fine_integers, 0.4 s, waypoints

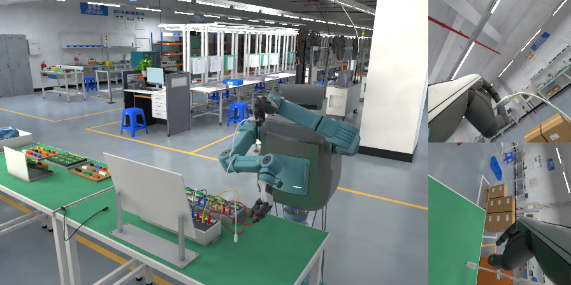R 598 54 197, 41 -41 -82, 70 71 0, 14, tips 15 26 125, 15 67 126, 6 43 74. L 630 69 575, 79 21 -57, -56 -15 -82, 0, tips 18 -35 105, 19 -56 107, 6 -45 62. Base. Camera 1626 588 832, -79 -55 -28, -57 82 1
59836,5403,19731,9722,23640,-3084,1396,1502,2641,12475,1545,6730,12565,629,4343,7424,63025,6901,57548,-18097,13890,-7216,32,1813,-3536,10545,1889,-5598,10676,637,-4538,6219,0,0,0

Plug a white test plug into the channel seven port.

62493,1225,12495,13472,21909,-3701,1377,1500,2644,12496,1531,6767,12569,631,4338,7398,63042,6877,57525,-18122,13897,-7214,0,2026,-4986,9902,2267,-3926,9367,639,-4492,6256,-8,1,0
